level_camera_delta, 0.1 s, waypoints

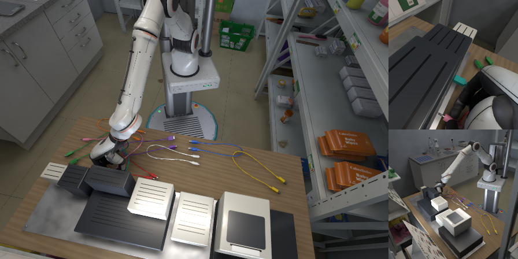R -290 778 305, 16 94 -29, -97 21 14, 0, tips 25 52 155, 26 77 157, 9 64 89, -14 61 79, -31 60 72. Base. Camera 810, 5 82 57, 100 -5 0

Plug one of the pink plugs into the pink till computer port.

R499502498498497500501t502513494i503488493m500500499r500500500l501500500 B500500500
